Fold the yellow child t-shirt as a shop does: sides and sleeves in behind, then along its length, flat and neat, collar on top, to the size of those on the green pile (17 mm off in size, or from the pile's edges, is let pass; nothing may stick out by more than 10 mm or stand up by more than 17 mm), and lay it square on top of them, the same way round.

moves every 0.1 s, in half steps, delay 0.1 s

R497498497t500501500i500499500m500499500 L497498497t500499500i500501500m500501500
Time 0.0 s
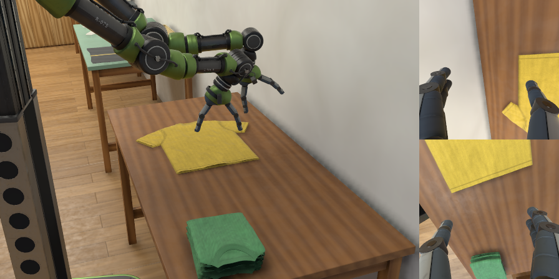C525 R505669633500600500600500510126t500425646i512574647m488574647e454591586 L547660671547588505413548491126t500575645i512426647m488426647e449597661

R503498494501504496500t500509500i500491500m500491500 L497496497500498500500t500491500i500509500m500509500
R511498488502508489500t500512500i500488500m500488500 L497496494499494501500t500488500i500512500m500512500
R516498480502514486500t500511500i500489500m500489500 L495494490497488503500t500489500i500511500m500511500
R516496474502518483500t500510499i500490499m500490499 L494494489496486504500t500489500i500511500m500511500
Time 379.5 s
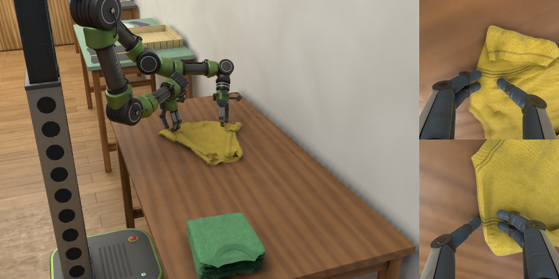C525 R453715735500600500572499430028t500477645i512522646m488522646e421658649 L511715748500600500483500401027t500522645i512479646m488478646e431642748

Rt500503500i500496500m500496500 Lt500496500i500504500m500503500
Rt500504500i500495500m500495500 Lt500495500m500504500
Li500504500
Rt500504500i500495500m500495500 Lt500495500i500504500m500504500
Rt500504500i500495500m500495500 Lt500495500i500504500m500504500
Ri500495500m500495500 Lt500495500i500504500m500504500
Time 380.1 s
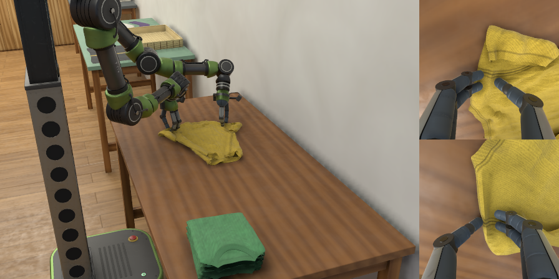C525 R453715735500600500572499430018t500482645i512516647m488516647e421658649 L511715748500600500483500401016t500517645i512483646m488483646e431642748

Rt500504500i500495500m500495500 Lt500495500i500504500m500504500
Rt500504500i500495500m500495500 Lt500495500i500504500m500504500
Ri500495500m500495500 Lt500495500i500504500m500504500
Rt500504501i500495500m500495500 Lt500495500i500504500m500504500
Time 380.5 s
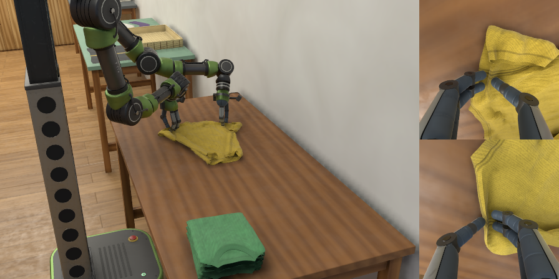C525 R453715735500600500572499430009t500485645i512512647m488512647e421658649 L511715748500600500483500401008t500512645i512487646m488487646e431642748

Rt500504501i500495500m500495500 Lt500495500i500505500m500505500
Rt500504500i500495500m500495500 Lt500495500i500505500
Rt500506500i500494500m500494500 Lt500495500i500505500m500505500
Rt500506500i500494500m500494500 Lt500494500i500505500m500505500
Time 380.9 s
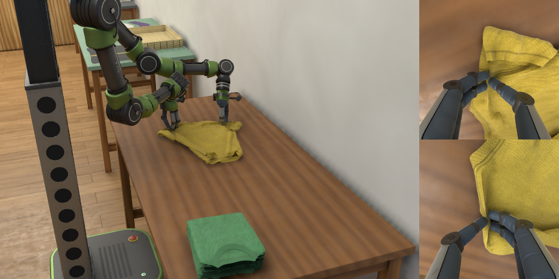C525 R453715735500600500572499430000t500490646i512507647m488507647e421658649 L511715748500600500483500401000t500507646i512492647m488491647e431642748

Ri500494499m500494499 Lt500495499i500506500m500506500
Rt500505498i500495498m500495498 Lt500498498i500507499m500507499
Rt500512495i500490496m500490496 Lt500498498m500508499
Rt500517492i500486494m500486494 Lt500491496i500506497m500506497
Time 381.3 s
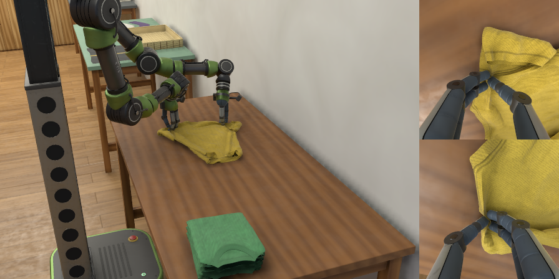C525 R453715735500600500572499430000t500491647i512505648m488505648e421658649 L511715748500600500483500401000t500507647i512494648m488493648e431642748

Rt500518491i500485493m500485493 L499500499t500485494i500508496m500508496
Lt500480491i500512494m500512494
Lt500480490m500513493
hold
Li500513494
Lt500482491
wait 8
R499496499 L499498501
R496488499499502501500 L499496501500498500500
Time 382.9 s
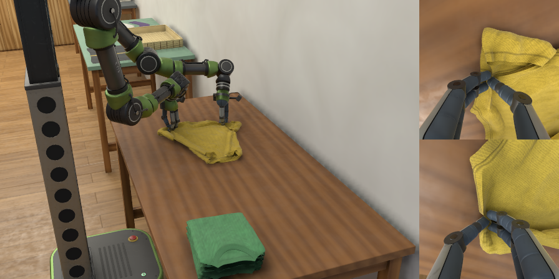C525 R453715735500600500572499430000t500492647i512504648m488504648e421658649 L511715748500600500483500401000t500505647i512495648m488493648e431642748

R496482499 L500494503
R496476499500504503500 L500494503500496500500
R497472500500504503500 L502492504500496500500
R497468500499506504500 L500490506500494500500
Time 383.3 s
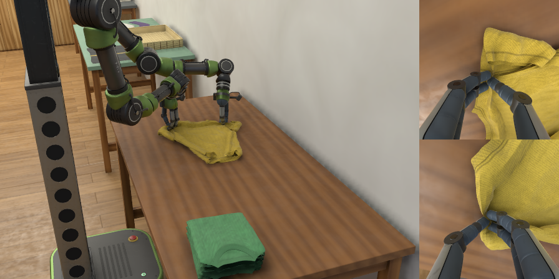C525 R452712735499600499570500429000t500492647i512504648m488504647e421658649 L511714749500600500485500401000t500505647i512495648m488493648e431642748

R497466500499506504500 L500490506500494500500
R497464500499506504500 L499492507500494500500
R499462501497508506500 L499492510500492500500
R501462501497508506500 L499492510500492500500
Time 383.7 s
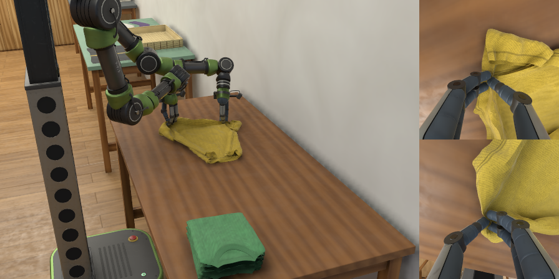C525 R452706735497600499568501427000t500492647i512504648m488504647e421658649 L511713750500600500489500401000t500505647i512495648m488493647e430642749

R503460503497508506500 L499492513500490500500
R503462503497508506500 L498494511500490500500
R504462504497510506500 L498494514501490499500
R504464504497510506500 L496496513501492499500
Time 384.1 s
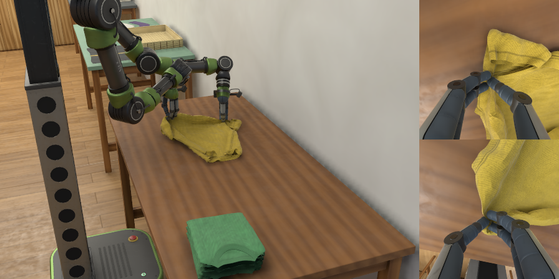C525 R452701736494600497565502424000t500492647i512504648m488504647e422658651 L511712752500600500493500400000t500505647i512495648m488493647e430642749

R506466503497510506500 L498496514501492499500
R504470501497508506500 L496496513500492500500
R504472501499506504500 L498496511500492500500
R503476503499506504500 L497496509500494500500
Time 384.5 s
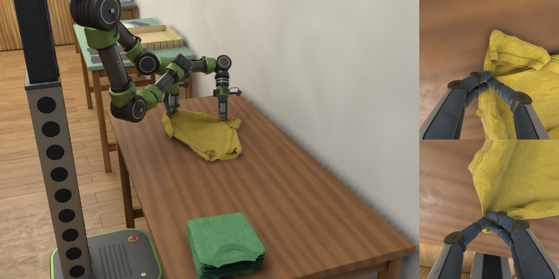C525 R453695737490599496560503420000t500492647i512504648m488504647e424657653 L511712755500600500499500400000t500505647i512495648m488493647e429643750

R501484501
hold
hold
hold
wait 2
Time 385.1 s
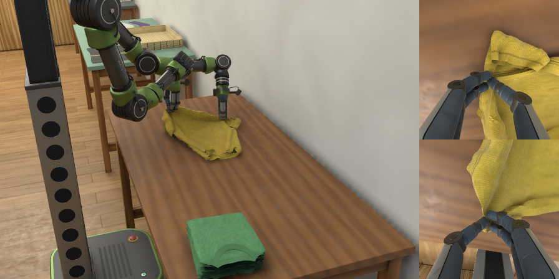C525 R454693737488599496559504419000t500492647i512504648m488504647e425657654 L511712756500600500500500400000t500505647i512495648m488493647e428643750

hold
R500490497506502500500
R503482497513504498500
R503474497518506498500
R506470497523508499500
R506466497525510499500
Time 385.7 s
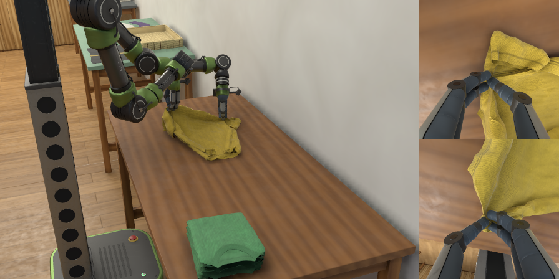C525 R454691737489599501557507418000t500492647i512504648m488504647e424657652 L511712756500600500500500400000t500505647i512495648m488493647e428643750

R506466497525510499500
R508468497527510498500
R510472498527510501500
R513480498525510499500
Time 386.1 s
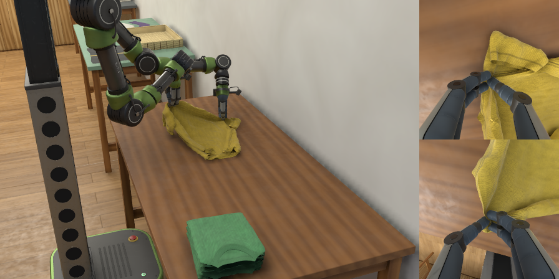C525 R456685737490598518552520417000t500492647i512504648m488504647e421659645 L511712756500600500500500400000t500505647i512495648m488493647e428643751

R513488498524510501500
R516500498518508501500
R518512498516508501500
R521524501511506500500
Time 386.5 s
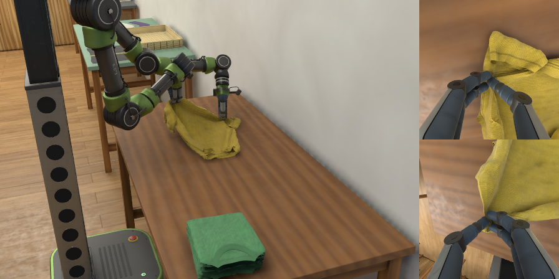C525 R458684737491595530548531418000t500492646i512504648m488504647e419660641 L511712756500600500500500400000t500505647i512495648m488493647e428643751

R521536501507506498500
R521544501
R521548501500504497500
R521550501497502497500
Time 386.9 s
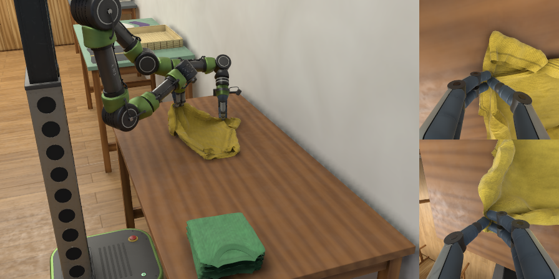C525 R462688738492594534546534418000t500492646i512504648m488504647e418660640 L511712756500600500500500400000t500505647i512495648m488493647e428643750

R520548499494502497500
R518546498494502497500
R517542499493504496500
R514538500494504495500
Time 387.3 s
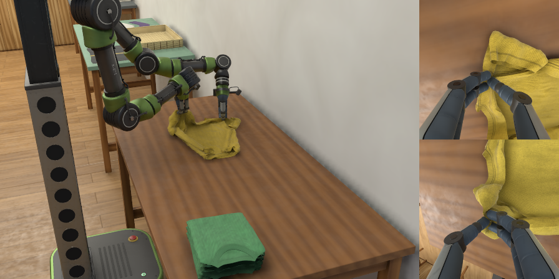C525 R465697738493594532545532416000t500492646i512504648m488504647e419660641 L511712756500600500500500400000t500505647i512495648m488493647e428643750

R513536501494504495500
R510532498494504495500
R510530498
R510526498494502497500
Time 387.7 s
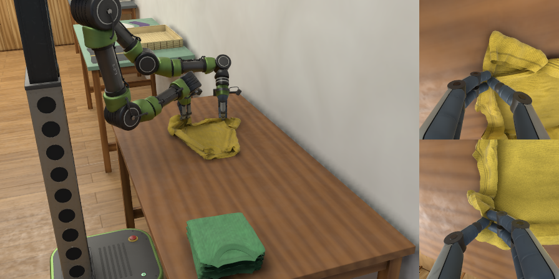C525 R468703738496596529544528414000t500492646i512504648m488504647e420659642 L511712756500600500500500400000t500505647i512495648m488493647e428643750

R507524498494502497500
R507520498494502497500
R504518498496502496500
hold
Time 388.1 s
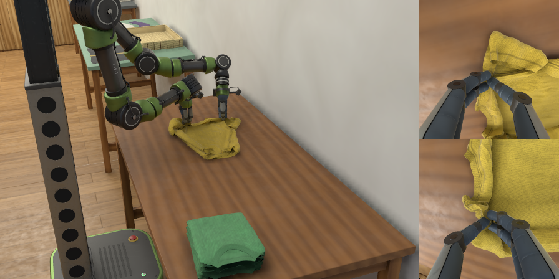C525 R469707738498597526543524413000t500492646i512504648m488504647e421659643 L511712756500600500500500400000t500505647i512495648m488493647e428643750

hold
hold
hold
R494500497
R487500496499498499500 L497500500
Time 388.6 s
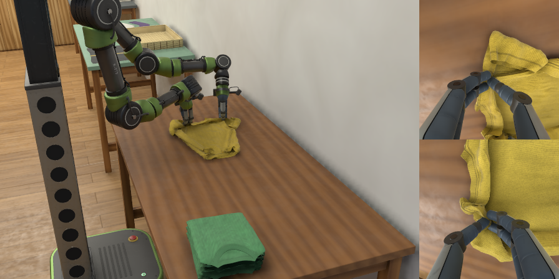C525 R470709738500597525543523413000t500492646i512504648m488504647e421659643 L511712756500600500500500400000t500505647i512495648m488493647e428643750

R479500496497496500500
R474500495497494500500 L497500500500502500500
R470500497497494500500
R467502497497494500500 L499498501500504500500
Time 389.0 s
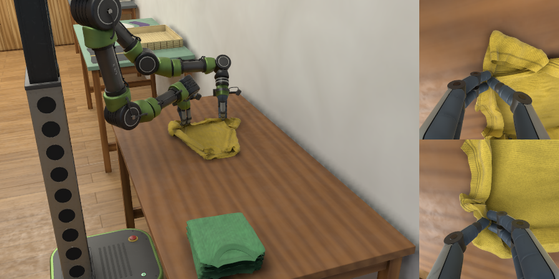C525 R466709737499597523545521413000t500492646i512504648m488504647e420659642 L511712756500600500499500400000t500505647i512495648m488493647e428643751

R463502498496492499500 L497500503
R460504498496492499500 L497500503500504500500
R459506500494490497500 L497502503500506500500
R458508498494490497500 L499500504500506500500
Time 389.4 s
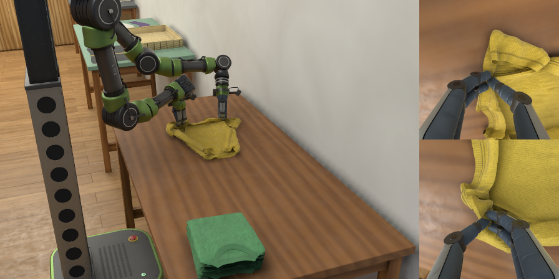C525 R460710737499598521549519415000t500492646i512504648m488504647e418660641 L511712756500600500497500400000t500505647i512495648m488493647e429643751

R459510500494490497500 L497502506500506500500
R458510501493490499500 L497502506500506500500
R460510501493490499500 L496502504500506500500
R462510503493490499500 L496502504501506499500
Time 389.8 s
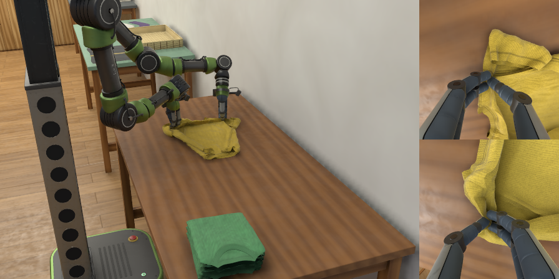C525 R455711737499598518554515417000t500492646i512504648m488504647e417660641 L511713757500600500494500400000t500505647i512495648m488493647e430642751

R468510502494490497500 L497502503501506499500
R472508504496492499500 L497502503500506500500
R482504502
hold
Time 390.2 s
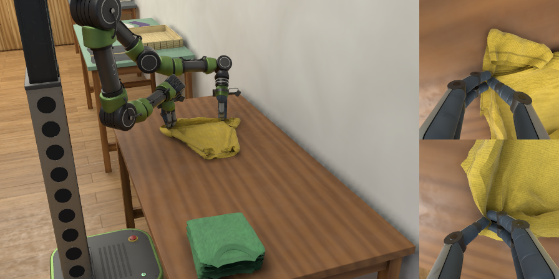C525 R450713738499599514558512419000t500492646i512504648m488504647e416660641 L510713758500600500491500400000t500505647i512495648m488493647e430642752

hold
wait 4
R499500499t500516492i500487494m500488494 Lt500483491i500512494m500513494
Rt500506495i500496496m500497496 Lt500494495i500503496m500504496
Rt500492498i500510498m500511499 Lt500510499i500490499m500492499
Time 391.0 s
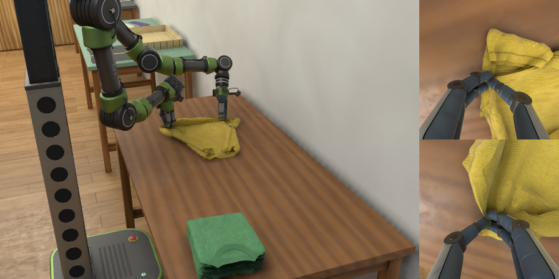C525 R449713738499599514558512420000t500492646i512504648m488504647e416660641 L510713758500600500490500401000t500505647i512495648m488493647e431641752

Rt500484499i500518499m500519499 Lt500518499i500483499m500485499
Rt500483500i500520500m500520500 Lt500520500i500482500m500483500
Rt500488501i500513501m500513501 Lt500513500i500488500m500488500
Rt500496500 Lt500505500m500495500
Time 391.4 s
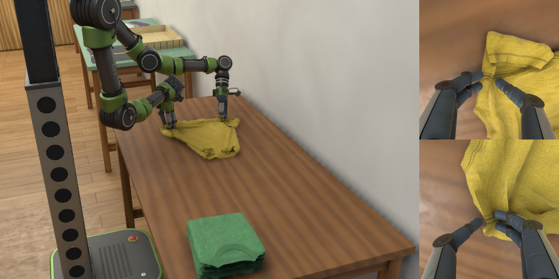C525 R449713738499599514558512420028t500476645i512522647m488521646e416660641 L510713758500600500490500401028t500524645i512478646m488478646e431641752

Ri500501500 Li500499500
Rm500502500
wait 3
R499496499 L499496499
R497490500 L497492500
R496482502501502499500m500501501 L499484501
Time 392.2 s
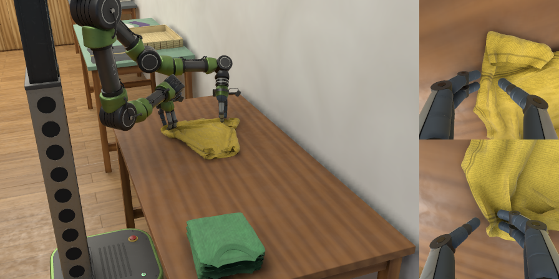C525 R449713738499599514558512420030t500476645i512523647m488524646e416660641 L510713758500600500490500401031t500524645i512477646m488477646e431641752

R493474504m500500501 L497480503500498500500
R493470504503504500500m500499500 L497476503
R494468503503504500500 L497474503500498500500
R496466502504506501500 L497470503500496500500
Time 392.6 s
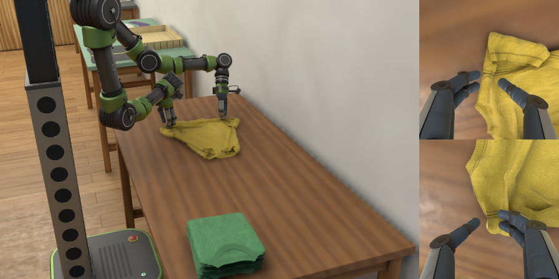C525 R448709739500599515557513419031t500476645i512523647m488524647e416660641 L510710759500600500491500400031t500524645i512477646m488477646e430642752

R497464497504508501500 L496468502500494500500
R500462492504510501500 L492466500500492500500
R504464484504512501500 L487466499500490500500
R509464476504514501500 L483464501501488499500
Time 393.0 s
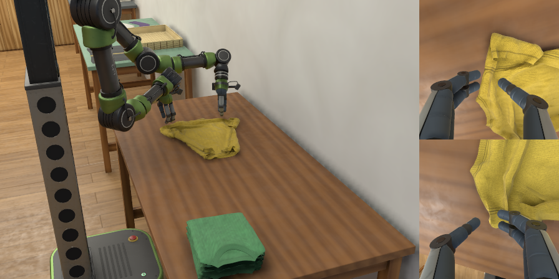C525 R448703739500598517553515417030t500476645i512523647m488523647e415660640 L510705759500600500494500400031t500524645i512477646m488477646e429643752

R514464464504518501500 L477464498501484499500
R521464454503522503500 L472462495501480499500
R525468441504526504500 L466462493500476500500
R530470433503530506500 L460462490501472499500
